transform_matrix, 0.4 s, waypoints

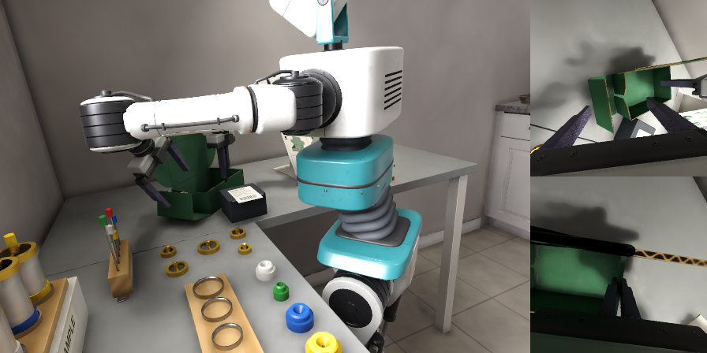R 572 -146 59, 0 0 -100, 14 -99 0, 8. L 530 140 122, 8 -54 -84, 12 -83 55, 128. Base. Camera -226 771 441, 53 -79 -32, -84 -53 -9
right matrix: 0.990 0.139 0.004 0.572 0.139 -0.990 0.004 -0.146 0.005 -0.003 -1.000 0.059; gripper: 0.008
left matrix: 0.990 0.121 0.077 0.530 0.144 -0.828 -0.542 0.140 -0.002 0.547 -0.837 0.122; gripper: 0.128
base: 0.000 0.000 0.000

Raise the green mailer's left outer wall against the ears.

right matrix: 0.990 0.138 0.004 0.573 0.138 -0.990 0.005 -0.146 0.005 -0.004 -1.000 0.058; gripper: 0.000
left matrix: 0.990 0.119 0.079 0.532 0.143 -0.830 -0.539 0.126 0.001 0.545 -0.839 0.062
